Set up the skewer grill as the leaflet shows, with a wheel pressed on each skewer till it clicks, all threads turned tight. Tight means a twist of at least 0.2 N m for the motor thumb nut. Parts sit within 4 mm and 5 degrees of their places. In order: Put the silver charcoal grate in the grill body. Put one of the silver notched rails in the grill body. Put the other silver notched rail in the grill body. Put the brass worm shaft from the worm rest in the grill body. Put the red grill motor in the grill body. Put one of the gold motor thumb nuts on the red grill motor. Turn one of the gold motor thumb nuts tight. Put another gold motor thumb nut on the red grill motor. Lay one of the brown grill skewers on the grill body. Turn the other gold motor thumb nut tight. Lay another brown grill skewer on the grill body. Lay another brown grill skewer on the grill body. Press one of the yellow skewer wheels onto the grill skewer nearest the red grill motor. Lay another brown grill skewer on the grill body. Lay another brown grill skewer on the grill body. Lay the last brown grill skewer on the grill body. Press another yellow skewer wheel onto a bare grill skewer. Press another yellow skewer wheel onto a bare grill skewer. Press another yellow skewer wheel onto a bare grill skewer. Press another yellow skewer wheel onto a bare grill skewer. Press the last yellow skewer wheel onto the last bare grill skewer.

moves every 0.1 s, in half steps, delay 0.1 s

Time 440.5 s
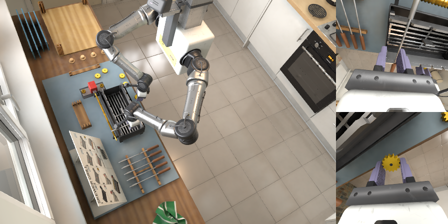C560 R510878483487599498487500599039e455801525 L502860421500600500454500589027e565782383

R471420524500486500500 L544542402e566504492
R451442537500486500500 L543544401
R433470552502486500500 L544546402
R417486564502486500500 L544546402
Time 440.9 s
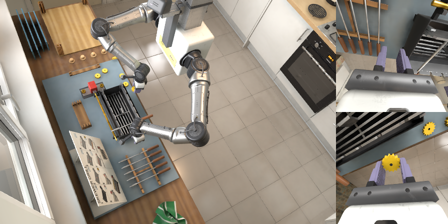C560 R503862489487599496476501597039e448786531 L511868401500600501453500589027e579784381

R410498570500486500500 L543546401
R409500572500486500500e462466611 L543546401e527510501
R410504570500486502500e471470608 L543546401e523508502
R414510567500484502500e479474604 L543544401e515512502
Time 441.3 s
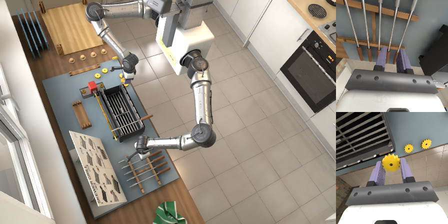C560 R485862503488599495467500594039e439779553 L520878380500600501454500589027e587787381

R430530557500484500500 L544546404e509516502
R447548542500486500500e491532570 L541544409e500516502
R469576524502486500500e497570546 L532540424498500500500e494516501
R484596512500486500500e503594528 L525532442
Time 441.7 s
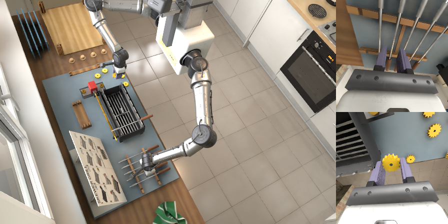C560 R471869514488599494457500590039e435779571 L528887361500600501453500588027e589790381

R495608505500486500500e510602514 L515524467
R497610503500486502500 L506516484
R498596500500488502500e514576499
R498580500498492500500e517572510
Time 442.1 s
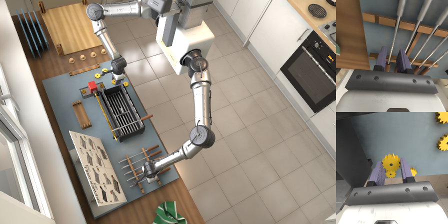C560 R470891515488599494447499585039e437798575 L531892355500600500453500589027e587792382

R500554500498496500500e514554513
R500532502500498500517
R500514498500498500500
R500506498
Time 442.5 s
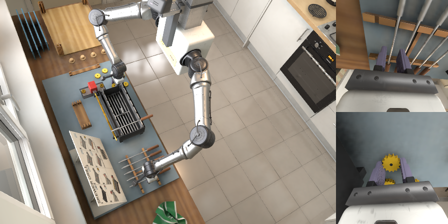C560 R470901515489599493445500583039e439809576 L531892355500600500453500589027e587793382

hold
hold
hold
hold
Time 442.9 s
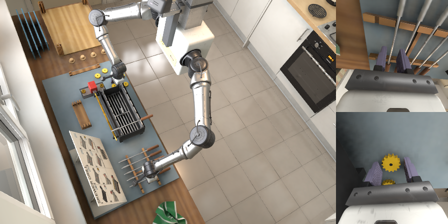C560 R470902515489599493445500583056e440809576 L531891355500600500453500589027e587793382

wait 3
L500506500
L500514500
L498524500
L498530500
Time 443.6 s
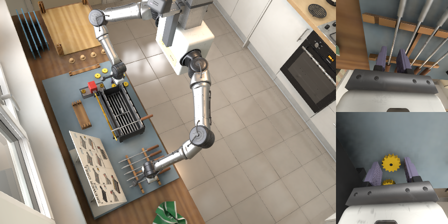C560 R470902515489599493445500583056e440809576 L531893355500600500453500589027e587793382

L498530500
L500528502500500500473
L500520500
L500512500
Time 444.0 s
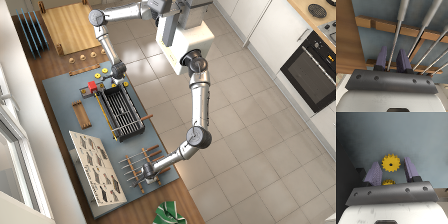C560 R470902515489599493445500583056e440809576 L530899355500600500453500588027e584797382

hold
hold
L500500500
hold
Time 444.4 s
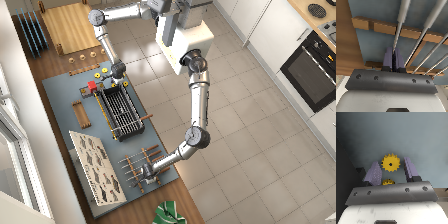C560 R470902515489599493445500583056e440809576 L530900355500600500454500589005e583798382

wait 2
R500490500 L500490500
R500478502500502500500 L499478502
R498464507500506498500 L495460512
R498458515499510494500 L487448524e522466497
